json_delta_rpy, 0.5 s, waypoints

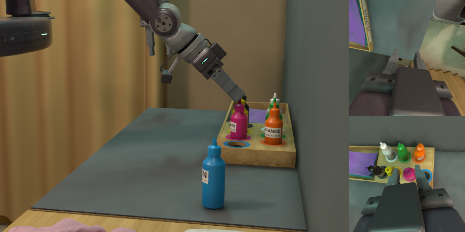R 651 -37 143, 68 18 -71, 24 -97 -1, 42. L 410 296 200, 8 0 -100, -100 -1 -8, 40. Base. Camera 724 -1203 337, -17 96 -21, 98 18 1

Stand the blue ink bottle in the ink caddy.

{"right": {"position": {"x": -11.8, "y": -46.9, "z": 27.0}, "rotation": {"roll": 0.0, "pitch": 0.0, "yaw": -4.4}}, "left": {"position": {"x": 0.2, "y": 0.1, "z": -0.1}}, "base": {"forward": 0.1, "left": 0.2, "turn_left": 0.0}}
